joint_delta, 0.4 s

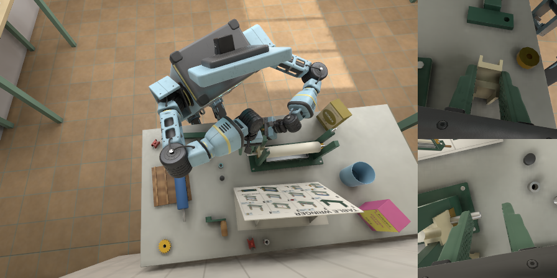R joints 138 28 -92 117 -82 96 -61, 427 -104 1076, 23 -14 -96, -51 -86 0, 36. L joints 99 43 -88 112 -57 66 -72, 343 56 925, -50 -58 -64, -76 65 1, 26. Torso joints 421. Base. Camera 578 -397 1962, -31 21 -93, 59 81 -2

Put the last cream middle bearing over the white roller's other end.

L526511513523504497551474 B500500500
